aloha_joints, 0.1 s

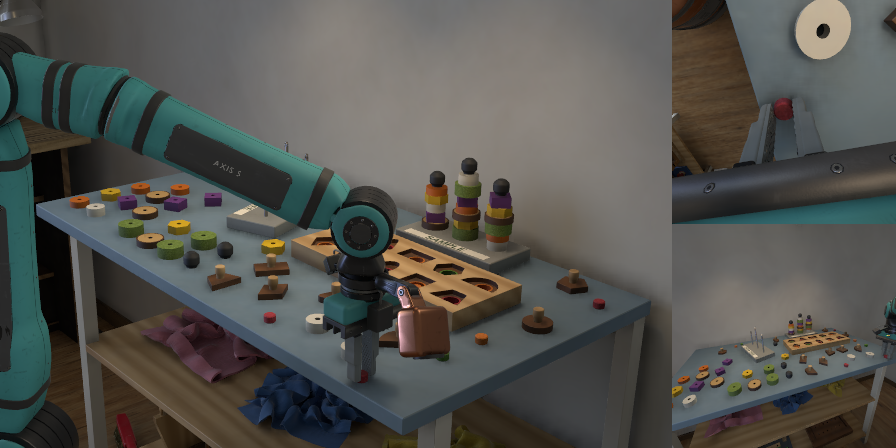R joints 26 -3 116 0 67 39, 539 -239 839, 0 0 -100, 91 42 0, 19. Camera 119 -1398 1512, 29 89 -34, 95 -31 1
[0.461, -0.060, 2.031, -0.003, 1.167, 0.677, 0.17]

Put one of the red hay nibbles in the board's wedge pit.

[0.460, -0.062, 2.022, -0.003, 1.180, 0.678, 0.14]
